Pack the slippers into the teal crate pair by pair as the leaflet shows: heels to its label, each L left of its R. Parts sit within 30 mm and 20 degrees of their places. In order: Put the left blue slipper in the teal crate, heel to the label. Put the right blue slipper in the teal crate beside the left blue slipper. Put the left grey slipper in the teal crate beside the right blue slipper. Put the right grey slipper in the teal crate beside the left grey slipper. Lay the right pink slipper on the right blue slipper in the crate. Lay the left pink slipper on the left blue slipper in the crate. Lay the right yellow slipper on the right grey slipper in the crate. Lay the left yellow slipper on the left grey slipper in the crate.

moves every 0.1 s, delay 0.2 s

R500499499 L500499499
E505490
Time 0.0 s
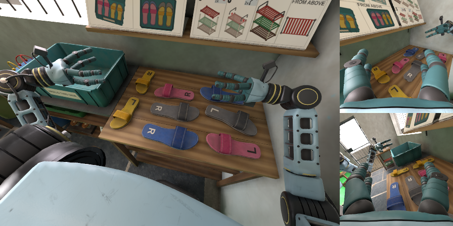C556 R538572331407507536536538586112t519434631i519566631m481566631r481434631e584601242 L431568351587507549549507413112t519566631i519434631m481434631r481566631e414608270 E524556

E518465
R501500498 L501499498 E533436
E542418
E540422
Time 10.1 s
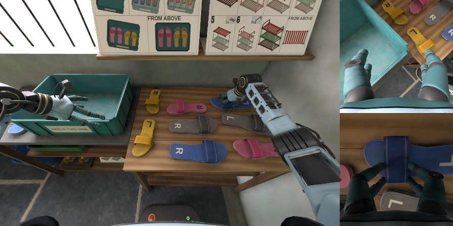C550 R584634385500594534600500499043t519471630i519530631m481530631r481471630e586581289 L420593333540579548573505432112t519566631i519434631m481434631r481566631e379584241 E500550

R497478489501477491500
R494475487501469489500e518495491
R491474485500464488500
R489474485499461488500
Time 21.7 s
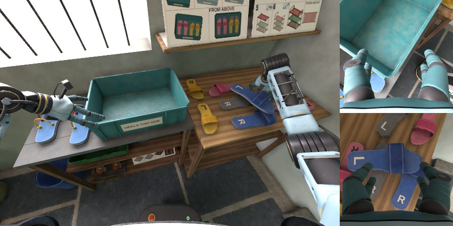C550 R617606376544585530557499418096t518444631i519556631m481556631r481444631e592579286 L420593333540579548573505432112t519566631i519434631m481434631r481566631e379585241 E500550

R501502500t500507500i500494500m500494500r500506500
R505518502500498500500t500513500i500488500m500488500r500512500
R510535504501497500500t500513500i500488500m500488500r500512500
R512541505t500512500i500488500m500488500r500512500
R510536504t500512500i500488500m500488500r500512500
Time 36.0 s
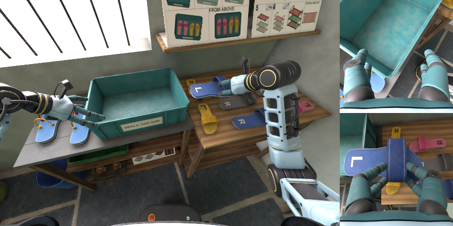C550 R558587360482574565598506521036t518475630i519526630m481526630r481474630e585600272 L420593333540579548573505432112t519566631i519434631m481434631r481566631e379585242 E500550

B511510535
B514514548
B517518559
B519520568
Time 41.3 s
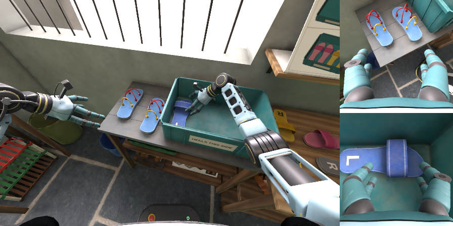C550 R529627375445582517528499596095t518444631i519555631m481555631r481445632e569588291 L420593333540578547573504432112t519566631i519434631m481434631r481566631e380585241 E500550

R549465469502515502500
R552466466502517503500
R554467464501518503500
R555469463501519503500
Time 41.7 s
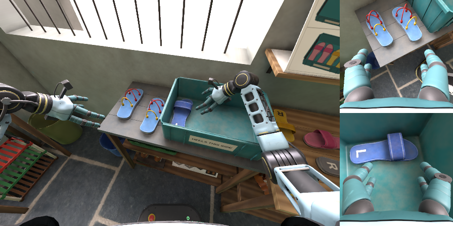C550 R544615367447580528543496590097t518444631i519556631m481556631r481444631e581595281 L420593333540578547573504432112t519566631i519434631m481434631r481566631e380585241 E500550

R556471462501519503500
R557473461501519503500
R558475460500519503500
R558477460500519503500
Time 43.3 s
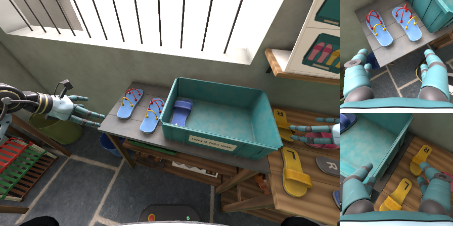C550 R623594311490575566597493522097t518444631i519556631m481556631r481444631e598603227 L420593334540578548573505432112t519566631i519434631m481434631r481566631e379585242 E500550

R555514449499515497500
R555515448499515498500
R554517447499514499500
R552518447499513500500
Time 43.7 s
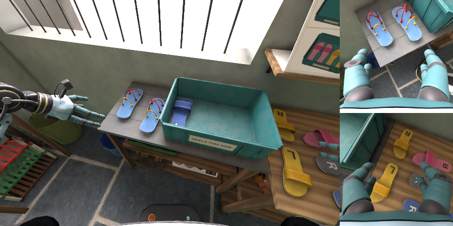C550 R642598294505575566599489504097t518444631i519556631m481556631r481444631e594604219 L420593334540578548573505432112t519566631i519434631m481434631r481566631e379584242 E500550

R551519446498512501500
R550519446498512502500
R550520446498511503500
R549521446498510503500
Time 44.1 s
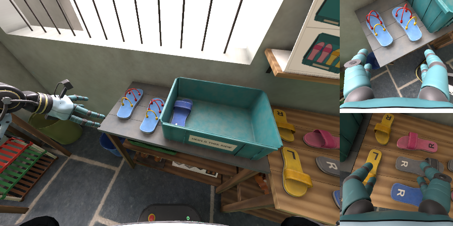C550 R658603278513575565599490492097t518444631i519556631m481556631r481444631e593603215 L420593334540578548573505432112t519566631i519434631m481434631r481566631e379584242 E500550

R548521446497510503500
R546521446496510504500
R544522447496509504500
R541522450496508505500
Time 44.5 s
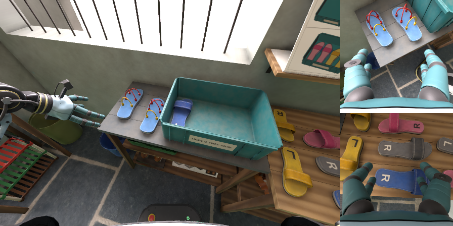C550 R677611258518577561598494479097t518444631i519556631m481556631r481444631e597598212 L420593334540578548573505432112t519566631i519434631m481434631r481566631e379585242 E500550

R534519458496507504500
R526515467496506503500
R515510479
R507505490498503500500
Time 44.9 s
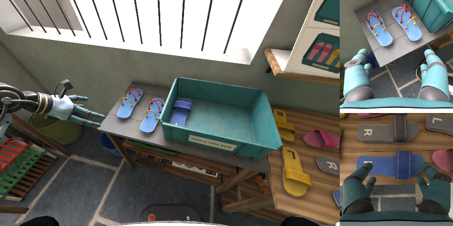C550 R690618242517581557596500471097t518444631i519556631m481556631r481444631e605590211 L419592334540578548573505432112t519566631i519434631m481434631r481566631e379585242 E500550

R502502496
hold
hold
hold
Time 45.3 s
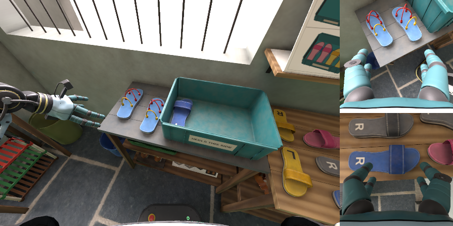C550 R693619238518582554595499469097t518444631i519556631m481556631r481444631e608586211 L420593334540579548573505432112t519566631i519434631m481434631r481566631e379584242 E500550

hold
R499500500
hold
R498499500
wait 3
R503519506t500506500i500493500m500494500r500505500
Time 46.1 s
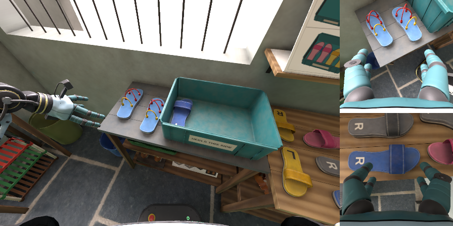C550 R693620238519582554595499468097t518444631i519556631m481556631r481444631e607587211 L419593334540579548573505432112t519566631i519434631m481434631r481566631e379584242 E500550

R505537511500500501500t500512500i500487500m500488500r500511500
R506544513t500512500i500487500m500488500r500511500
R504537511t500512500i500487500m500488500r500511500
R502522507t500512500i500487500m500488500r500511500
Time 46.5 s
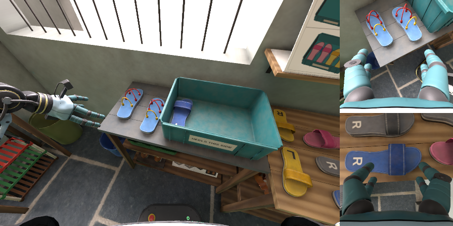C550 R694625240518582554595500468087t518449631i519551631m481552631r481448631e608587213 L420593334540578548573505432112t519566631i519434631m481434631r481566631e379584243 E500550

R500510503t500512500i500487500m500488500r500511500
Rt500512500i500488500m500488500r500511500
Rt500511500i500488500m500488500r500512500
Rt500502500i500501500m500490500r500512500
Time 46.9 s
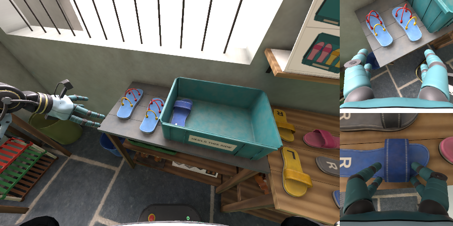C550 R695635243518582554595500468057t518464631i519536631m481538631r481461632e609588216 L419593334540579548573505432112t519566631i519434631m481434631r481566631e379584242 E500550

Rt500504499i500493499m500494499r500505499
Rt500509498i500485497m500487497r500510498
Rt500513497i500478495m500481495r500515496
Rm500481495
R499498500r500515496
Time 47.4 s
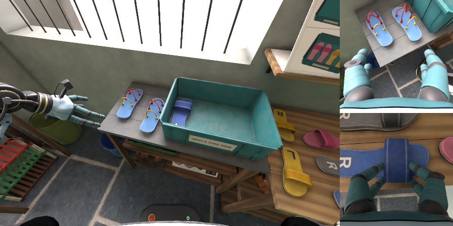C550 R695635243518582554595500468046t518469631i519532631m481532631r481469631e609588216 L419593334540579548573505432112t519566631i519434631m481434631r481566631e379584242 E500550

R498491501501500500500i500481495m500483496
R495483503502500499500
R490475509503499499500
R484469516504499499500
R477463525505498499500
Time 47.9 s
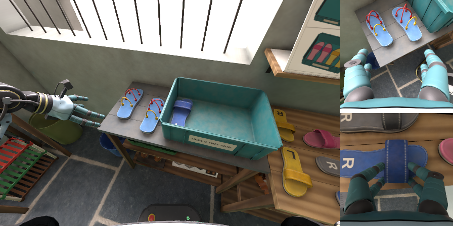C550 R694633243518582555595500468044t518470631i519530631m481530631r481470631e608588215 L419592334540579548573505432112t519566631i519434631m481434631r481566631e379584242 E500550

R471460533506498499500
R467458540506497500500e485515500
R464459544506497501500i500485496m500486497e488513503
R462460547506496502500e491511506
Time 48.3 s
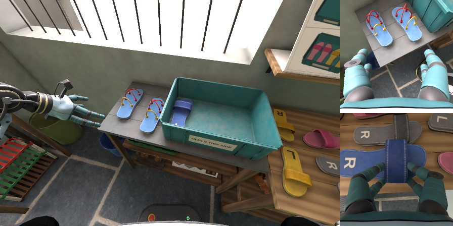C550 R688621251519579558595500469042t518471631i519529630m481529630r481471631e603594214 L419592334540579548573505432112t519566631i519434631m481434631r481566631e379584242 E500550

R461461548507496502500e493510510
R459464549506495502500
R457466550506494501500
R455468550505493501500
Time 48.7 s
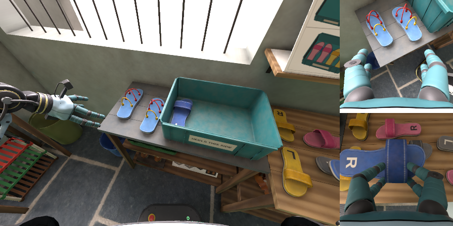C550 R675608267517575564596502472041t518471631i519528630m481528630r481471630e599598216 L420593334540579548573505432112t519566631i519434631m481434631r481566631e379584242 E500550

R454471550504492501500
R452474550503491501500
R450476549503490501500
R448480548502489500500
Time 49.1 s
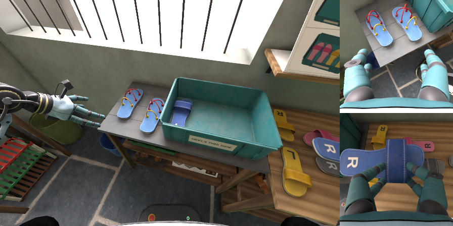C550 R660597285512572568598503479039t518472631i519527630m481527630r481472630e598601220 L420593334540579548573505432112t519566631i519434631m481434631r481566631e379584242 E500550

R447483548501488500500
R446486547501487499500
R444488546500486499500e509495514
R443492544500485499500
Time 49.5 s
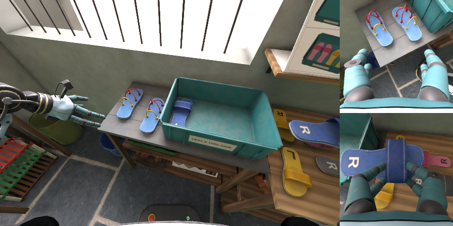C550 R643590302504572570600503491039t518472630i519527630m481527630r481472630e599601225 L420593334540579548573505432112t519566631i519434631m481434631r481566631e379584242 E500550

R442495543500484499500
R442498542500483498500
R441500541499482498500
R441504539499481498500
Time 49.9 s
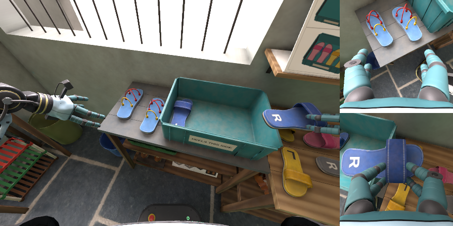C550 R624587318494572569600501508038t518473630i519526630m481526630r481473630e602600230 L420593334540579548573505432112t519566631i519434631m481434631r481566631e379584242 E500550

R441506537499480498500
R442508536500480499500
R444509534500480499500
R452509528501483499500
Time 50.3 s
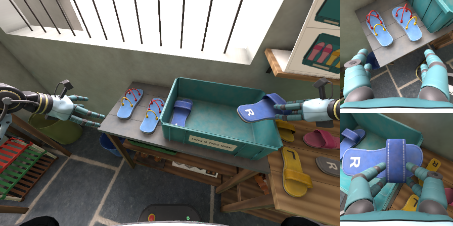C550 R603589332482575564596498529037t518473630i519526630m481526630r481473630e606596238 L420593334540579548573505432112t519566631i519434631m481434631r481566631e379585242 E500550

R462508521501486499500
R476505512501491500500
hold
R497500501
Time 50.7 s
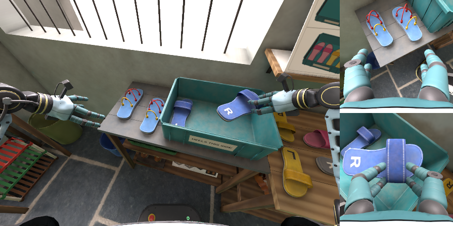C550 R585592343471576559588496548037t518473630i519526630m481526630r481473630e607593247 L420593333540579548573505432112t519566631i519434631m481434631r481566631e379585242 E500550

hold
R500499499501500501500
hold
R500499499
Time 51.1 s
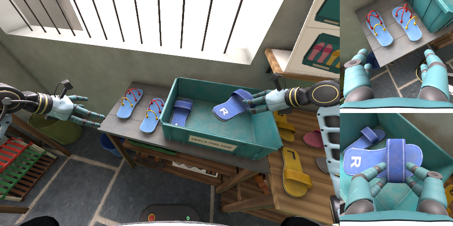C550 R582593344468575558586496552037t518473630i519525630m481526630r481473630e607593249 L420593333540579548573505432112t519566631i519434631m481434631r481566631e379585242 E500550

R499500501501499500500
R491507510503494498500
R481514520505487494500
R470523529507478491500
R462528534508472489500
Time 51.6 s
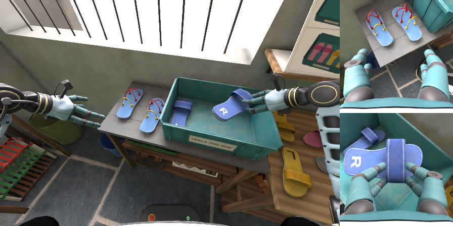C550 R582594346467575558585495553036t518473630i519525630m481526630r481473630e607593249 L420593334540579548573505432112t519566631i519434631m481434631r481566631e379585242 E500550

R457532533507468488500
R456534530506467489500
R456538525504467490500t500509498i500489498m500490498r500510498
R459542522501469493500
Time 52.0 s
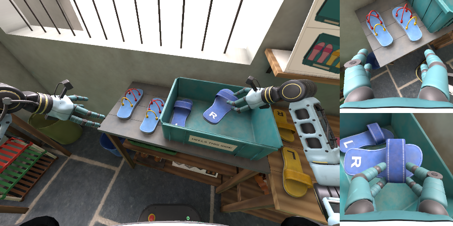C550 R572602355461575554568483572036t518473630i519525630m481526630r481473630e603593259 L420593333540579548573505432112t519566631i519434631m481434631r481566631e379585242 E500550

R468546518495476497500
R480547516489485501500
R490542512485493503500
R497534510485497504500
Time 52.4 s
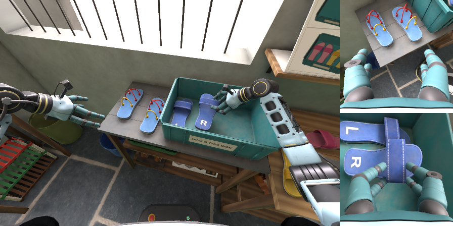C550 R556618365450579537531476592036t518473630i519525630m481526630r481474630e595593271 L420593333540579548573505432112t519566631i519434631m481434631r481566631e379585241 E500550

R500525507487499503500
R501517505490500502500
R501509502494500501500
hold
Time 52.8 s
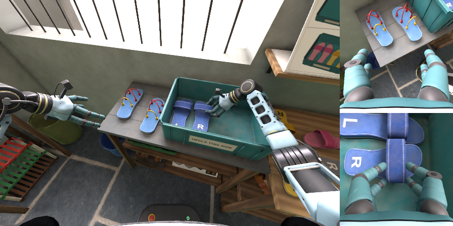C550 R553631369445581519525494597036t518474630i519525630m481526630r481474630e586590282 L420593333540579548573505432112t519566631i519434631m481434631r481566631e379585241 E500550

hold
hold
hold
hold
hold
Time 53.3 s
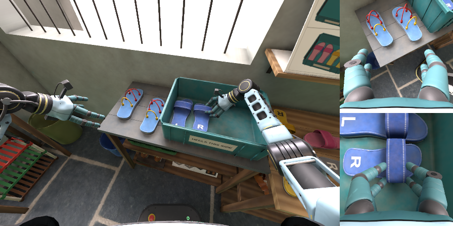C550 R553634370444582515525500597036t518474630i519526630m481526630r481474630e584588285 L420593333540579548573505432112t519566631i519434631m481434631r481566631e379585241 E500550

R501499498
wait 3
Rt500506498i500491497m500492498r500507498
R500498499t500502499i500497499m500497499r500502499
Rt500499500i500501500m500501500r500499500
R500497499t500497500i500503500m500503500r500497500
R500497499t500495500i500505500m500505500r500495500
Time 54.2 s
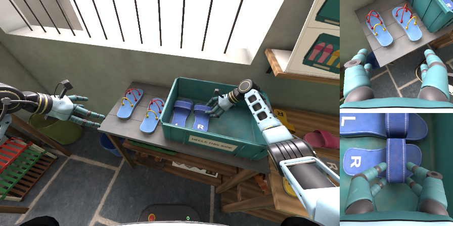C550 R553634369444582515525500597037t518473630i519526630m481526630r481473630e584589284 L420593333540579548573505432112t519566631i519434631m481434631r481566631e379585241 E500550

R501495498t500482500i500518500m500518500r500482500
R500491496504500499500t500473501i500529500m500528501r500473501
R500483493509501498500i500525501
R499470490514501496500i500515500
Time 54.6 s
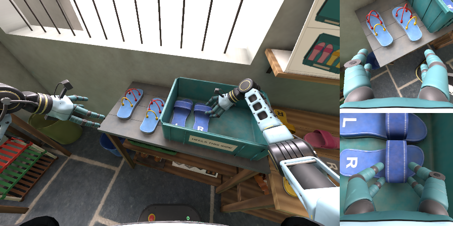C550 R553632369444582515525499597058t518462631i519536631m481536631r481464631e584588285 L420593333540578548573505432112t519566631i519434631m481434631r481566631e379585241 E500550

R501457486517502495500
R506447481517506496500
R514442477514511497500
R525446473508520502500
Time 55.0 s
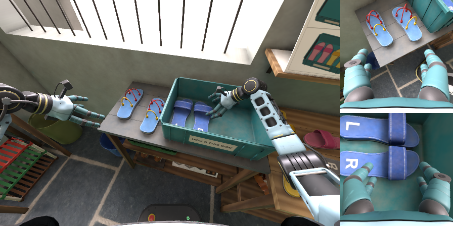C550 R554622366449581530526482595095t518444631i519555631m481555631r481445631e590592277 L420593333540578547573504432112t519566631i519434631m481434631r481566631e379585241 E500550

R534452471502527506500
R541458469496531511500
R543462469492530513500
R539468472491526513500
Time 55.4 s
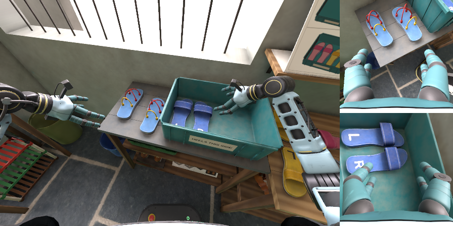C550 R561605359457577547545473585096t518444631i519556631m481556631r481444631e601592265 L420593333540578548573504432112t519566631i519434631m481434631r481566631e379585242 E500550

R532474478492521511500
R521483486495513507500
R511491493497506503500
R504497498
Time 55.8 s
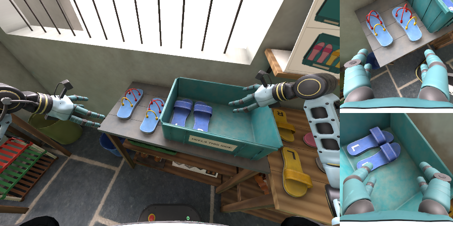C550 R574593350462575554573489568096t518444631i519556631m481556631r481444631e607591255 L420593334540578548573505432112t519566631i519434631m481434631r481566631e379585242 E500550

hold
hold
hold
B498496499
B495490497
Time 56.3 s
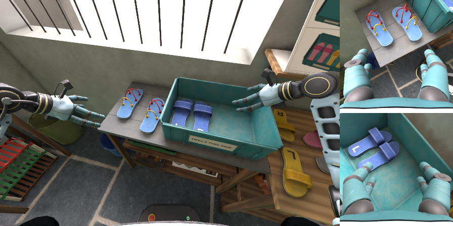C550 R577591348463576554577492564096t518444631i519556631m481556631r481444631e608590254 L420593333540579548573505432112t519566631i519434631m481434631r481566631e379585242 E500550

B490482494
B486475492
B483468490
B480462488
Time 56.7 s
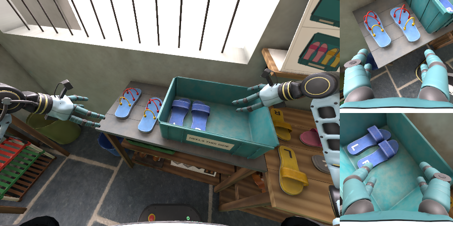C550 R577591348463576554577492564096t518444631i519556631m481556631r481444631e609590254 L420593333540578547573504432112t519566631i519434631m481434631r481566631e381585241 E500550

B476456486
B473451485
B471446483
B469443482
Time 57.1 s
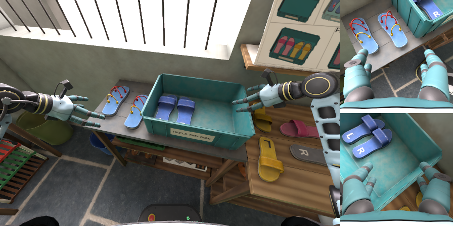C550 R577591348463576554577492564096t518444631i519556631m481556631r481444631e609590254 L420593333540578547573504432112t519566631i519434631m481434631r481566631e380585241 E500550

B467440481
B466439480
B466438480
B466437480
